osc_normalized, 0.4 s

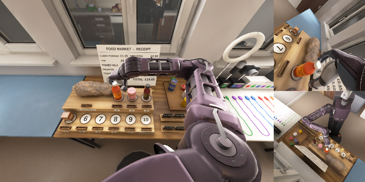R 481 -108 266, 21 -11 -97, 77 63 10, 63, tips 12 1 105, 20 77 106, 5 77 105, -9 34 55, -18 33 50. Base. Head -28 51. Camera 119 -38 637, 56 -30 -77, -47 -88 0

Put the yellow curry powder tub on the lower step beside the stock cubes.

[-0.200, -0.567, -0.005, 0.058, 0.072, -0.217, -0.58, 0.000, 0.000, 0.000, 0.000, 0.000, 0.000, 0.000, 0.000, 0.000, 0.000, 0.000, 0.000, 0.000, 0.000, 0.000, 0.000, 0.000, 0.000, 0.000, 0.000]
